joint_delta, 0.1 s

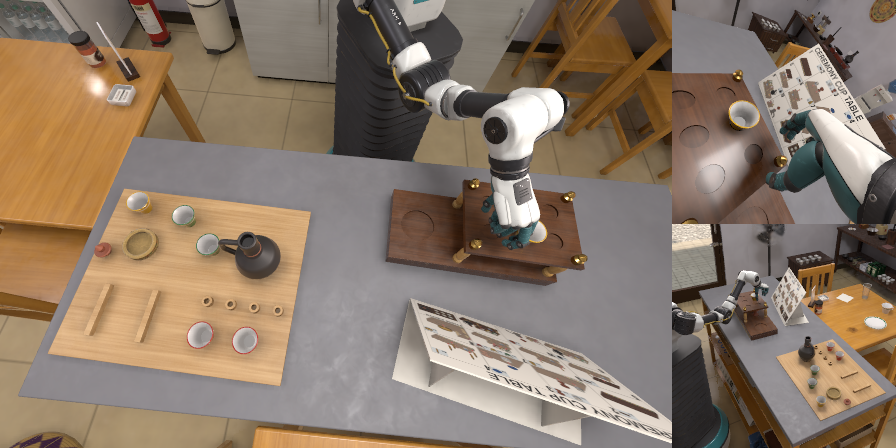R joints 64 -6 66 -5 -90 1, 692 -178 216, 1 0 -100, 100 2 1, 64, tips 15 7 124, 24 87 126, 6 86 125, -10 40 66, -21 39 59. Torso joints 348. Base. Camera 783 -604 791, -36 19 -91, 41 91 3

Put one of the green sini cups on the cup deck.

R460552587514450519500t500500500i500500500m500500500r500500500l500500500 B500500500
